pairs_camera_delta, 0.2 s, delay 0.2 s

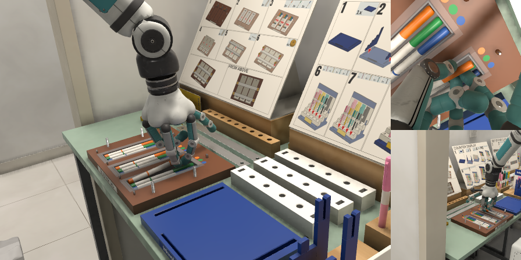R -36 56 788, 16 89 42, 50 30 -81, 10, tips 0 -11 148, 110 -36 130, 8 11 148, -8 12 148, 20 7 93. Base. Camera 392, -9 -92 -39

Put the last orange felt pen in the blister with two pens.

position x=+0 y=+2 z=+1 rotation rx=-0.1 ry=+0.0 rz=+0.0 grip=+20 thumb thumb_x=+0 thumb_y=-15 thumb_z=-2 index index_x=+1 index_y=+0 index_z=-1 middle middle_x=+5 middle_y=+5 middle_z=+0 ring ring_x=-5 ring_y=+6 ring_z=+1 little little_x=+0 little_y=+0 little_z=+0 | base forward=+0 left=+0 turn_left=+0.0
